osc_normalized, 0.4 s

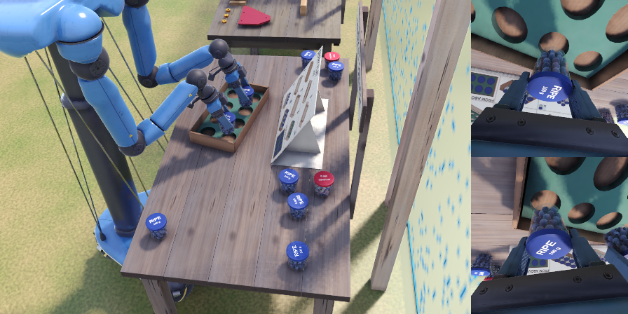R 403 68 114, 41 11 -91, -26 97 0, 64. L 448 237 115, 42 0 -91, 0 100 0, 64. Base. Camera 736 -1285 1304, -16 69 -71, 98 16 -7

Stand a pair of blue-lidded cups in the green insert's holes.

[0.000, -0.005, -0.061, 0.000, 0.000, 0.000, -0.28, 0.000, 0.000, -0.061, 0.000, 0.000, 0.000, -0.29, 0.000, 0.000, 0.000]
